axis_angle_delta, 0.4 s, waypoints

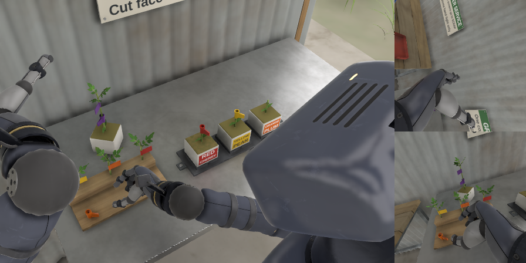R 524 89 85, 38 67 -64, 88 -47 3, 24, tips 15 20 125, 15 74 126, 6 43 74, -10 40 66, -21 39 59. L 512 203 508, 83 -55 11, -55 -75 38, 96, tips 15 12 123, 21 -106 124, 4 -106 125, -13 -107 122, -28 -104 102. Camera 1 228 858, 56 -39 -73, -55 -83 2

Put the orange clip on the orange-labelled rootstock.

right position: 0.9 4.7 -2.2; rotation: -0.12 -0.03 0.99 0.6; gripper: 2.4; thumb: 0.0 0.0 0.0; index: -0.1 0.0 0.0; middle: 0.0 0.0 -0.1; ring: 0.0 0.0 -0.1; little: 0.0 0.0 0.0
left position: 0.0 0.0 0.1; rotation: -0.12 -0.67 -0.73 0.1
